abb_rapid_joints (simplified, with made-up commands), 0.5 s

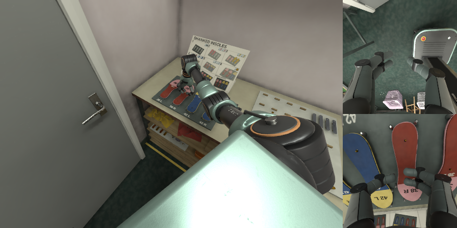R joints 43 29 51 20 -97 -31, 588 -504 902, 1 -2 -100, 98 21 0, 14, tips 0 -16 129, 12 15 131, -12 15 131. L joints -38 9 128 0 -91 89, 209 292 772, -3 12 -99, -11 -99 -12, 30, tips 0 24 145, 12 -23 147, -12 -23 147. Torso joints 758. Base. Head -36 52. Camera 118 -40 1512, 49 -36 -79, -59 -81 1
T_ROB_R: MoveAbsJ [43.4,29.2,50.8,20.3,-96.7,-30.5], v10, fine, tool0;
T_ROB_R: g_MoveTo 13.7;
T_ROB_R: Set_thumb [0.0,-15.9,129.1];
T_ROB_R: Set_index [11.5,14.9,130.7];
T_ROB_R: Set_middle [-11.5,15.0,130.8];
T_ROB_L: MoveAbsJ [-38.3,9.0,128.0,0.1,-91.5,89.4], v10, fine, tool0;
T_ROB_L: g_MoveTo 29.9;
T_ROB_L: Set_thumb [0.0,24.2,145.4];
T_ROB_L: Set_index [11.5,-22.9,146.7];
T_ROB_L: Set_middle [-11.5,-22.9,146.7];
Set_torso [757.7];
Set_base [0.0,0.0,0.0];
Set_head [-36.1,52.0];

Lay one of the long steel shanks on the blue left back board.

T_ROB_R: MoveAbsJ [43.2,29.4,51.0,20.5,-96.7,-30.6], v400, fine, tool0;
T_ROB_R: g_MoveTo 13.8;
T_ROB_R: Set_thumb [0.0,-16.6,129.0];
T_ROB_R: Set_index [11.5,15.1,130.7];
T_ROB_R: Set_middle [-11.5,15.1,130.9];
T_ROB_L: MoveAbsJ [-38.4,8.8,128.1,-0.1,-91.4,89.3], v300, fine, tool0;
T_ROB_L: Set_thumb [0.0,23.7,144.9];
T_ROB_L: Set_index [11.5,-23.3,146.2];
T_ROB_L: Set_middle [-11.5,-23.3,146.2];
Set_base [-69.4,-80.4,-3.9];
